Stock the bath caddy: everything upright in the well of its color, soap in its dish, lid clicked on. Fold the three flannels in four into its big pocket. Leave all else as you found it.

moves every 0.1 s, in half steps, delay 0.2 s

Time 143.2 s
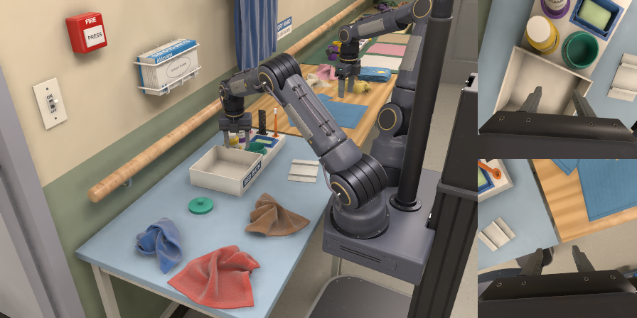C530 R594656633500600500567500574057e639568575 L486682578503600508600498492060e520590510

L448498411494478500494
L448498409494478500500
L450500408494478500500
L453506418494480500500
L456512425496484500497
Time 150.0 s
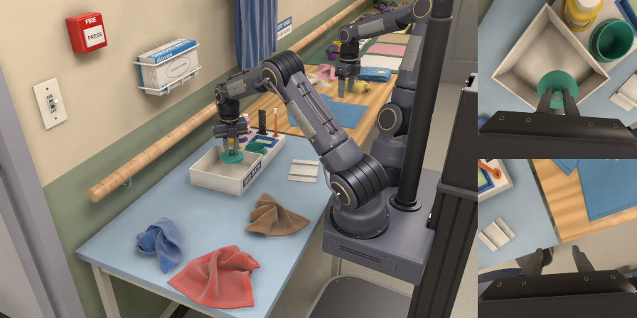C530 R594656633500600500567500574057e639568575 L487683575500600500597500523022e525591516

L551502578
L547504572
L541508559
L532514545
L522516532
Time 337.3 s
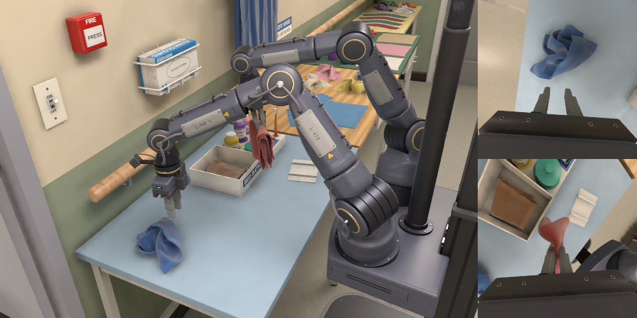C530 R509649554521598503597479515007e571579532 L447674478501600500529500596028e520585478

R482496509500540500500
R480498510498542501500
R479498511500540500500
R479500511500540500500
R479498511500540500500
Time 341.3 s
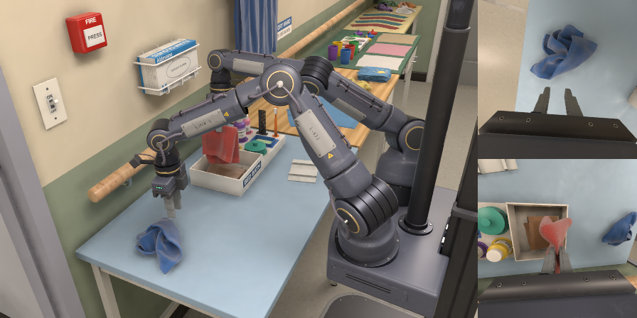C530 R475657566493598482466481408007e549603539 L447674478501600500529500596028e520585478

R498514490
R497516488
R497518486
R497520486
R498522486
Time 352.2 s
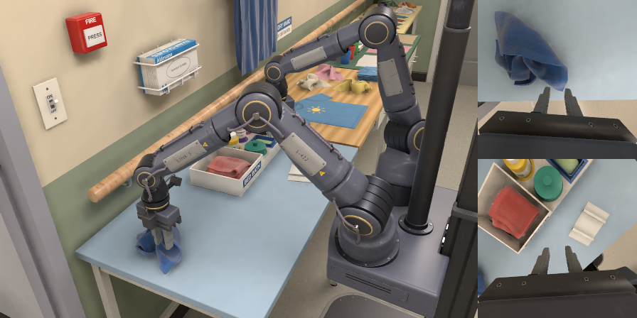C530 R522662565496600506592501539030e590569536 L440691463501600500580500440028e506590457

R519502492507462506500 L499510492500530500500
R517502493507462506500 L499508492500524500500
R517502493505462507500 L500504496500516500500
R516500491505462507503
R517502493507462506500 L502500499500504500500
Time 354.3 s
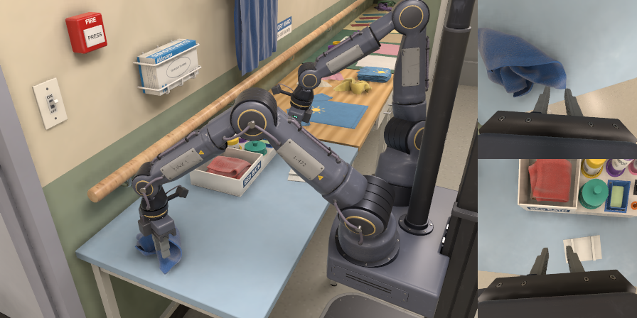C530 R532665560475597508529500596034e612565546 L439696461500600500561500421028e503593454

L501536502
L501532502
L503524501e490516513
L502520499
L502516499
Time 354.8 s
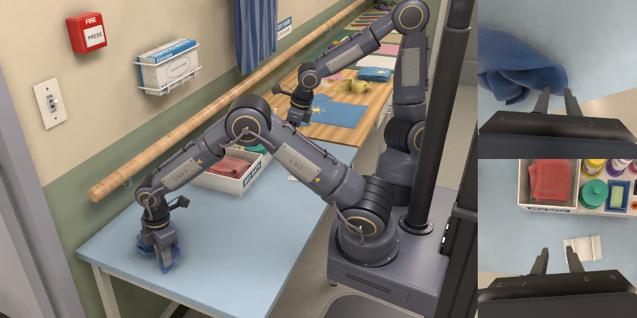C530 R532665560475597508529500596034e612565546 L439704462500600500562500421028e500597455

L502512499
L502508499
L502508499
hold
hold
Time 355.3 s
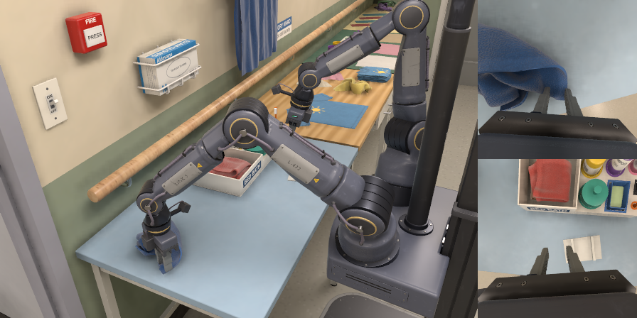C530 R532664560475597508529500596034e612565546 L439707462499600501562501421028e499598456

L502506499497500499497
hold
hold
L504506498500500500496
hold
hold
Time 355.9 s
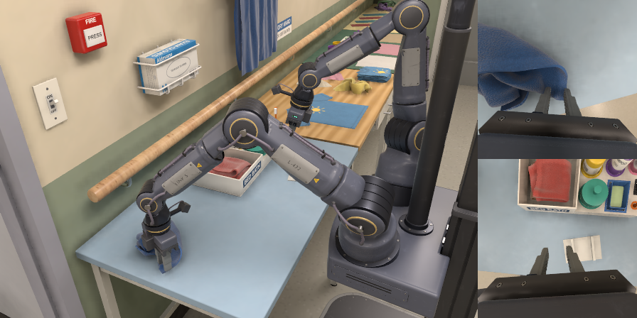C530 R532665560475597508529500596034e612566546 L438707462499600500562501421024e499598456

R502498499 L504506498499500498497
L504506498499500498496
hold
hold
L506506498497500499496
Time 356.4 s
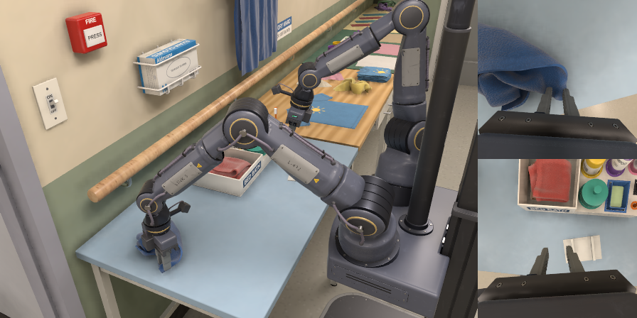C530 R532664560475597508529500596034e612565546 L438707462499600501562501421020e499598456

hold
hold
L505506496499500498500
L505506496499500498496
hold
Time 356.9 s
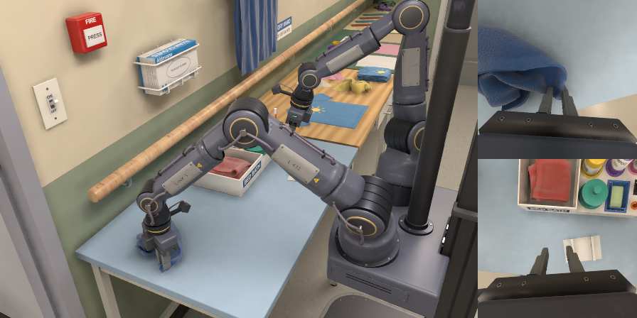C530 R532664560475597508529500596034e612565546 L438707462499600500562501421017e499598456

hold
hold
L506508498499500498497
hold
L506506498499500498497
hold
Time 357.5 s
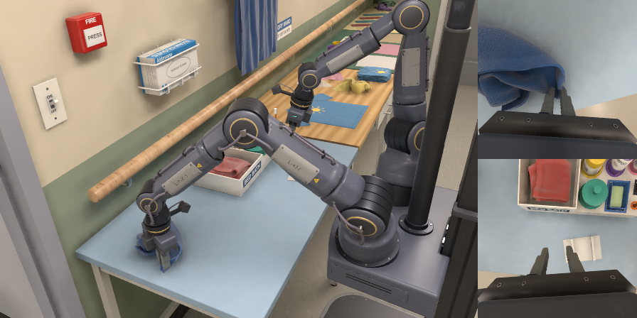C530 R532664560475597508529500596034e612565546 L438707462499600501562501421011e499598456

hold
hold
L504508498499500498497
hold
hold
hold
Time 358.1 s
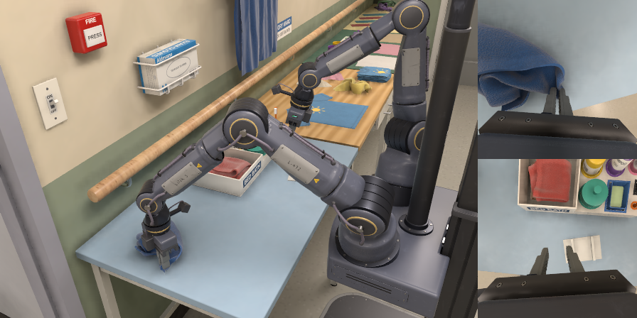C530 R532664560475597508529500596034e612565546 L438707462499600501562501421005e499598456

hold
L504508498498500501490
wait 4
L506502498
L504498498
L504488500
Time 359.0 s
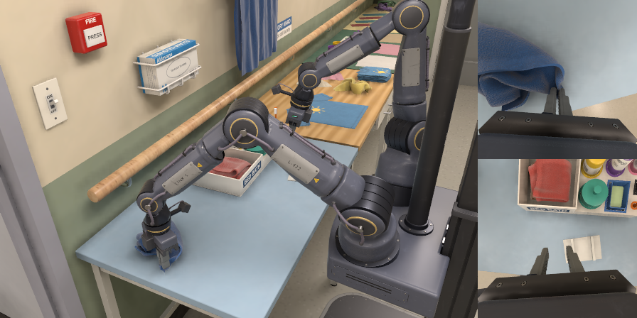C530 R532664560475597508529500596034e612566546 L438707462499600500562501421004e499598456

L503478503
L504466505
L503458507
L503448514500498500500
L504440520500496500500
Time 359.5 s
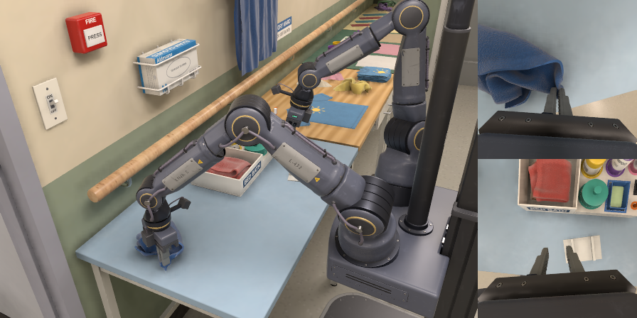C530 R532664560475597508529500596034e612566546 L439702463499600500562500421004e501595456

R502500499499498503500 L504430526500496500500
R501502497500494504500 L508424531500494500500
R498502496499490509500 L509418537500494500500
R497502493499486513500 L512418540502494499500e529474514
R496504491497482519500 L517416541502494499500
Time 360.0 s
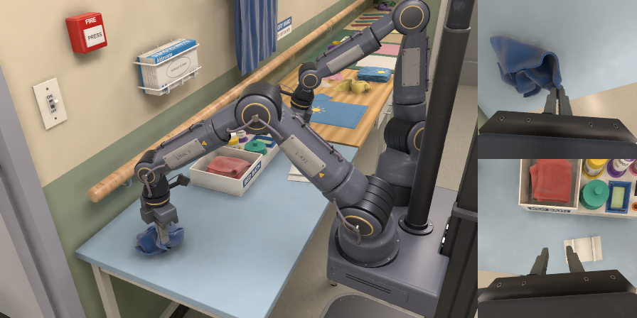C530 R532665560473596507527500596034e613566547 L440685469499600500565500424004e509587457

R495506489498478522500 L521418541500492500500
R495506489498478522500 L527418539500492500500
R495506487498476522500 L532418541500494500500
R495506489498478520500 L535420538500494500500
R495506489496478523500 L538418541500492500500
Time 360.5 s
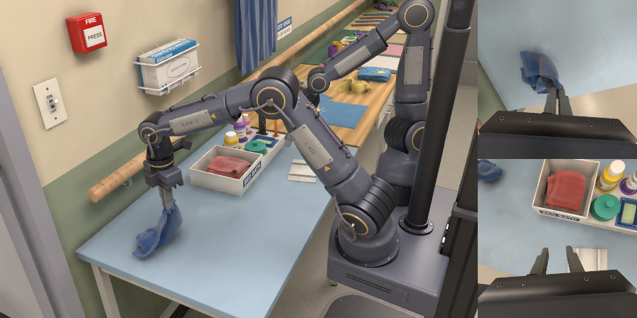C530 R530666557457590499509505599034e618566551 L445664479499600500569501428004e518580458

R495504489496478523500 L538418541500492500500
R497504488498478522500 L538420541500494500500
R497504486498478522500 L539426538499494498500
R497504486498476522500 L542430539499492498500
R497504488498476520500 L546440539500492500500e530486509
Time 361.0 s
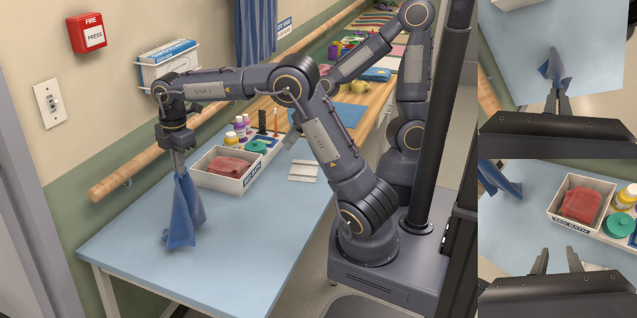C530 R529668554441580487488507599034e621568558 L454644490499600500573501432004e526575458

R497504488498476522500 L551444540500494500500
R497504488498478522500e497518540 L555450538502494499500
R497502488498478522500e494520539 L556452537502494499500
R495500487498478522500 L556454537500494500500
R498502490499480520500 L555454538500494500500
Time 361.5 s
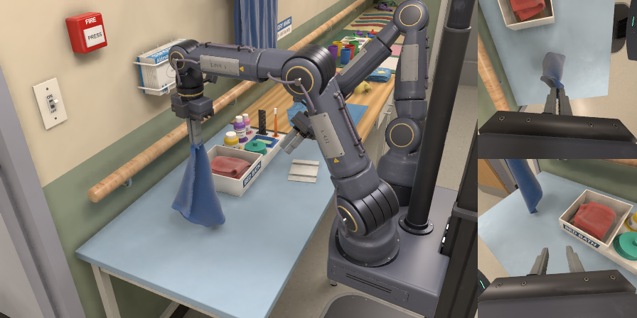C530 R527670551431567473468505594034e621573569 L467629500500600500577500436004e534571458

R499502492499484518500 L551458535500494500500
R499500492499488513500 L544466529
R500500494 L532476521500496500500
R500500496501496502500 L521482513
L510490504
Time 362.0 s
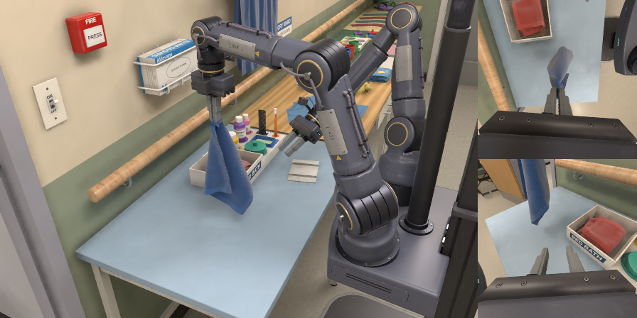C530 R527670549427557462454500589034e619577575 L479619509499600500579501439004e539569459

hold
hold
hold
hold
L501500497
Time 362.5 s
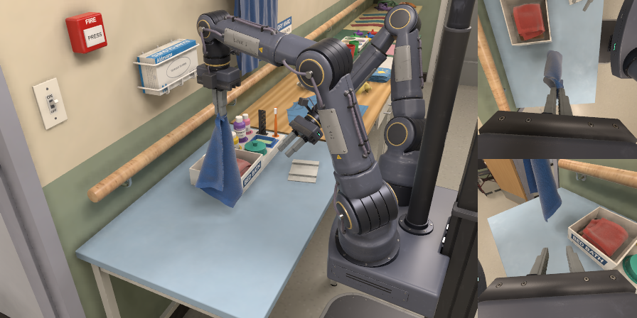C530 R527670549427556461453500588034e619577575 L481617511499600500580500440004e540569459

R501498497 L500500496500498500500
L500500496
hold
R501500497
hold
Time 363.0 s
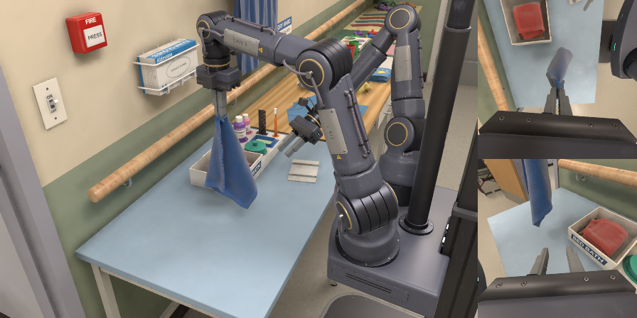C530 R527670549427557461453500588034e619576575 L481617510499600500580500440004e540569459

hold
hold
hold
hold
hold
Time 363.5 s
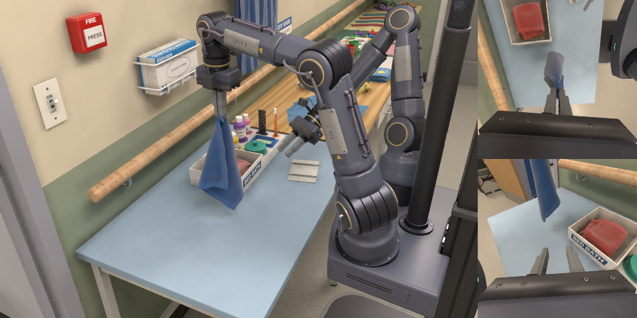C530 R527670549427557461453500588034e619577575 L481617510499600500580500440004e539569459

hold
hold
hold
hold
hold
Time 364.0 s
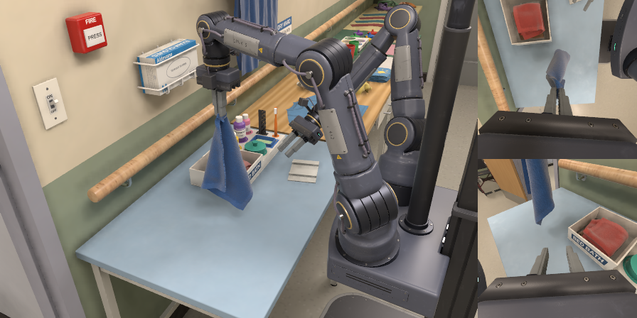C530 R527670549427557461453500588034e619577575 L481617510499600500580500440004e539569459

hold
hold
hold
hold
hold
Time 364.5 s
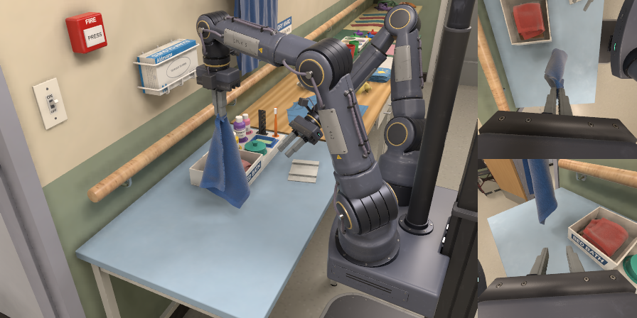C530 R527670549427557461453500588034e619577575 L481617510499600500580500440004e539569459

hold
hold
hold
hold
hold
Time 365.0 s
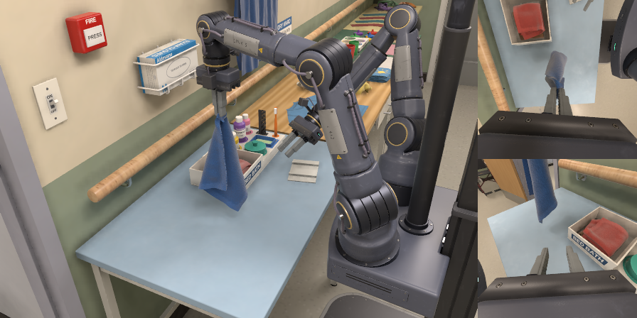C530 R527670549427557461453500588034e619577575 L481617510499600500580500440004e539569459

hold
hold
hold
hold
hold
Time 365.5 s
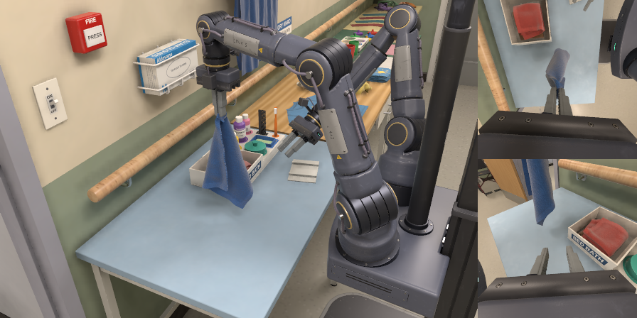C530 R527670549427557461453500588034e619577575 L481617510499600500580500440004e539569459

hold
hold
hold
hold
hold
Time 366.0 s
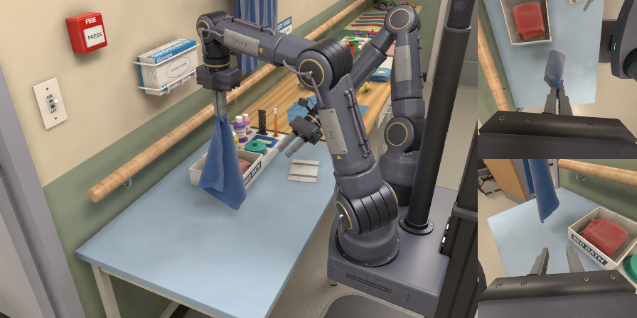C530 R527670549427557461453500588034e619577575 L481617510499600500580500440004e539569459

hold
hold
hold
hold
hold
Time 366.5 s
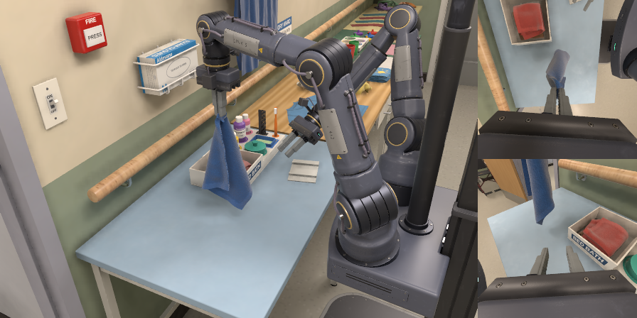C530 R527670549427557461453500588034e619577575 L481617510499600500580500440004e539569459

hold
hold
hold
hold
hold
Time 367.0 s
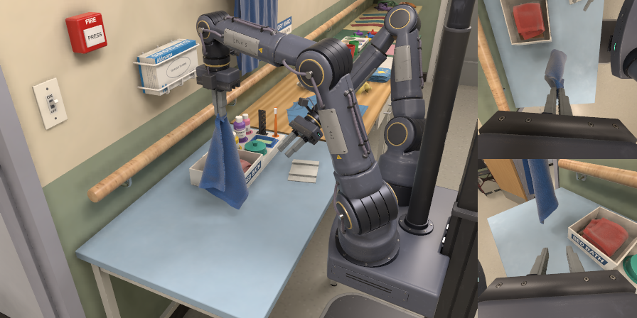C530 R527670549427557461453500588034e619577575 L481617510499600500580500440004e539569459

hold
hold
hold
hold
hold
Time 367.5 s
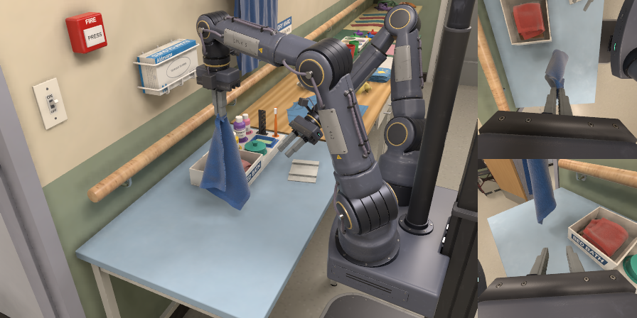C530 R527670549427557461453500588034e619577575 L481617510499600500580500440004e539569459

hold
hold
hold
hold
hold
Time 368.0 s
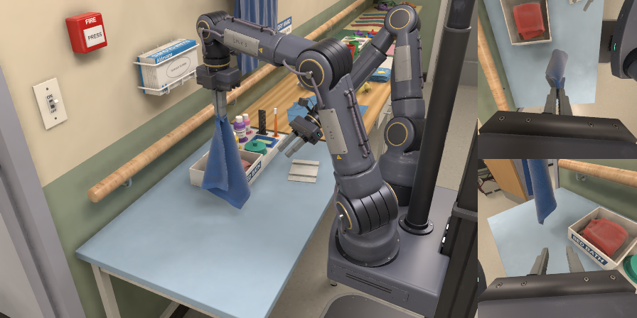C530 R527670549427557461453500588034e619577575 L481617510499600500580500440004e539569459

hold
hold
hold
hold
hold
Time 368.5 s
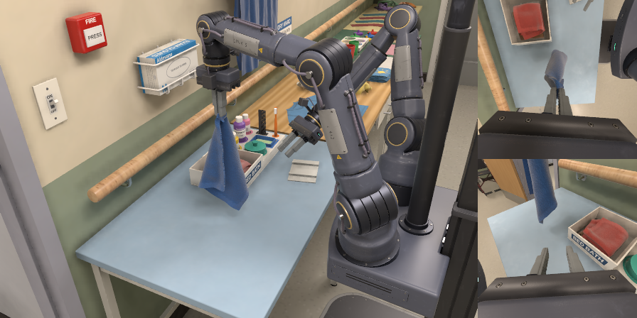C530 R527670549427557461453500588034e619577575 L481617510499600500580500440004e539569459

hold
hold
hold
hold
hold
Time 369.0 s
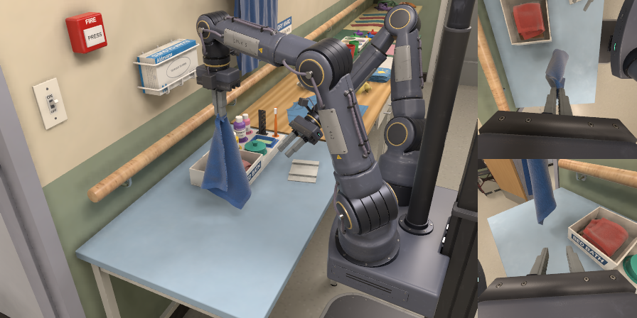C530 R527670549427557461453500588034e619577575 L481617510499600500580500440004e539569459

hold
hold
hold
hold
hold
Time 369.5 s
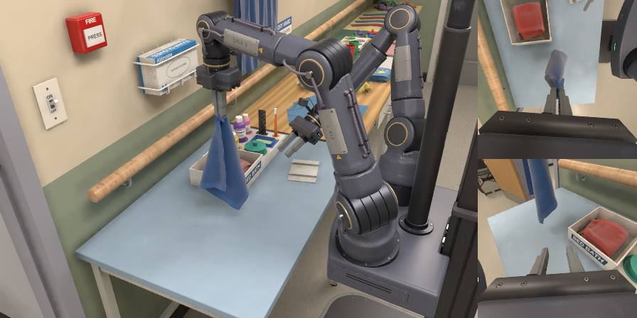C530 R527670549427557461453500588034e619577575 L481617510499600500580500440004e539569459

hold
hold
hold
hold
hold
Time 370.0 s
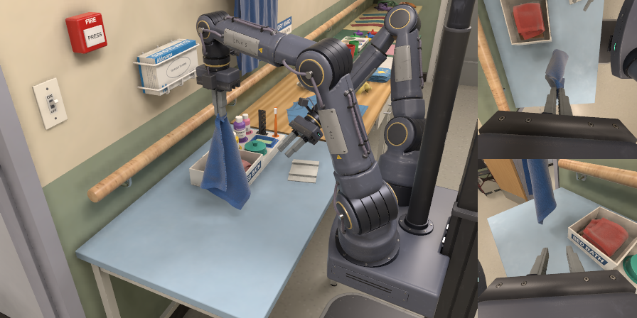C530 R527670549427557461453500588034e619577575 L481617510499600500580500440004e539569459

hold
hold
hold
hold
hold
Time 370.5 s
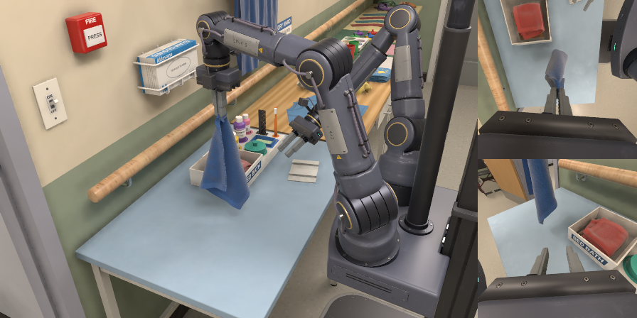C530 R527670549427557461453500588034e619577575 L481617510499600500580500440004e539569459

hold
hold
hold
hold
hold
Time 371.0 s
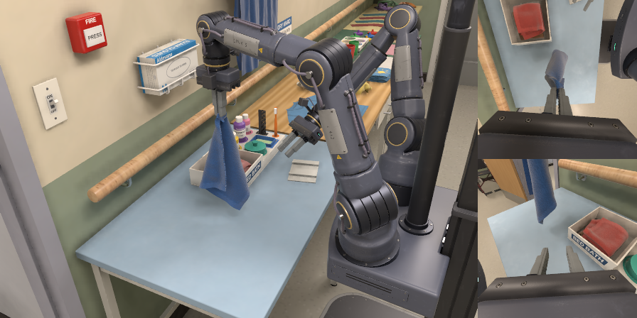C530 R527670549427557461453500588034e619577575 L481617510499600500580500440004e539569459

hold
hold
hold
hold
hold
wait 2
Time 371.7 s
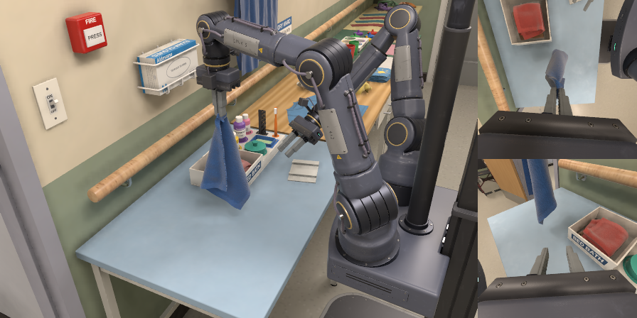C530 R527670549427557461453500588034e619577575 L481617510499600500580500440004e539569459

hold
hold
hold
hold
hold
hold
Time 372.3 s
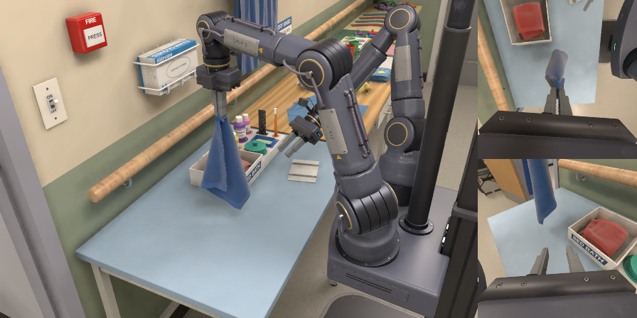C530 R527670549427557461453500588034e619577575 L481617510499600500580500440004e539569459

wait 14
R499498498 L501498497500498500500
R498498494499498503500 L501498497500496500500
R494496492499496503500 L500500496500492500500
R492496490499496503500 L500500496502488499500
R488496487497494503500 L500498496502486499500
R488496486497492503500 L498498496500482500500
R486496482497490503500 L498498496500478500500
R483494479495490504500 L500498494500476500500
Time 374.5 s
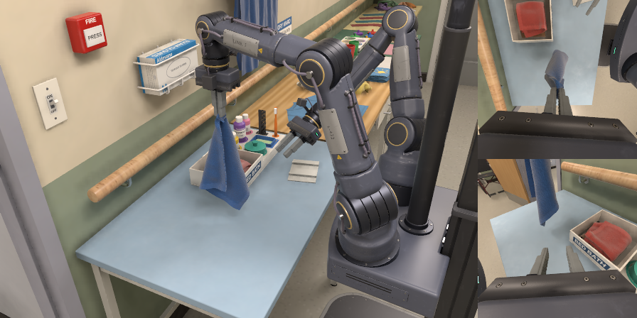C530 R524670546427554457450501586034e616578578 L480617510500600500585500448004e540569459

R479494476494488507500 L499498492500474500500
R478494477496488506500 L498498494500472500500
R478492477496486506500 L498500494500470500500
R477492475494486507500 L498500494500470500500
R477494475494486507500 L498498494500472500500
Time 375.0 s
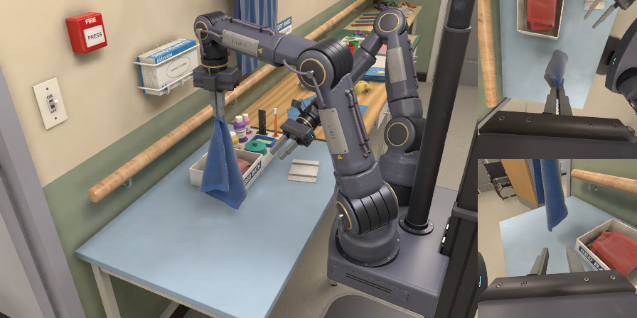C530 R519669541430549448441501581034e610582582 L479617509500600500595500468004e540569460

R477494475496488506500 L498498494500472500500
R479492474496488506500 L500498494500470500500e506500508
R479492474494486507500 L499498492500470500500
R479492476494486507500 L498498494500470500500
R478494477496486506500 L498500494500470500500
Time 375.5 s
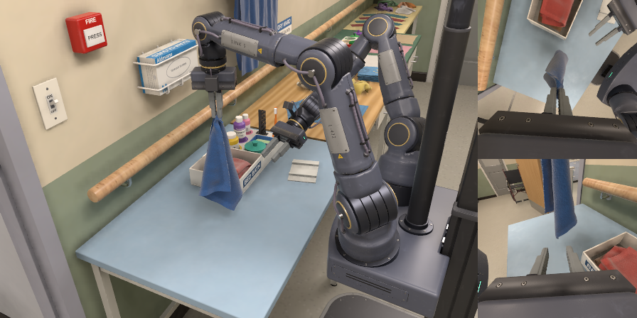C530 R513667535435543438432501573034e603586585 L479617508500600500600500494004e541569461

R477492475496486506500 L497498493500470500500
R478494477495488504500 L497498493500470500500
R479494476493488505500 L498498494500470500500
R482494477493488505500 L500498494500470500500
R484494481496490506500 L500498494500472500500
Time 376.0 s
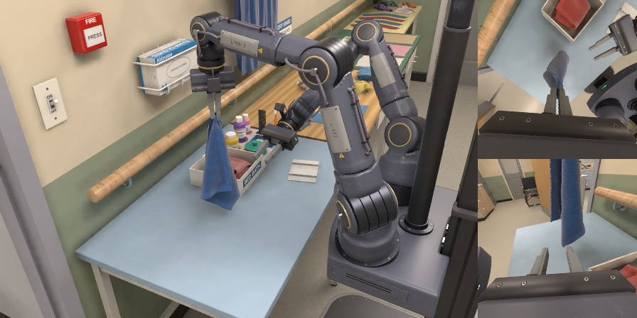C530 R506666529441537428423501564034e595591587 L477617506500600500598500520004e541569462

R485494485498492505500 L500498494500472500500
R489494485497492503500 L498500494500470500500
R491496489497494503500 L497500493500470500500
R494498492 L497498493500470500500
R495496493499498503500 L498498494500470500500
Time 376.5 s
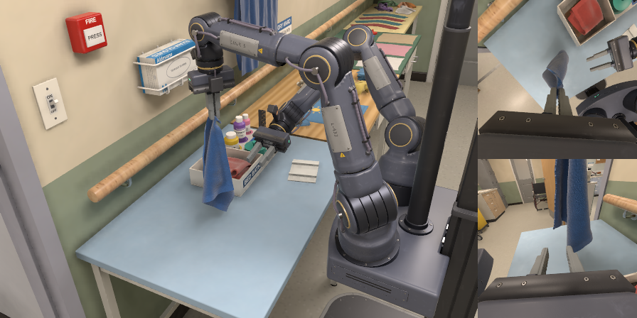C530 R502665525446532422418500557034e590594588 L477617505500600500590500544004e541569462

L498498494501470502500e505502511
R501498497500498500500 L498498494501470502500
L500498494500470500500
L500498494500472500500
L498500494502470499500
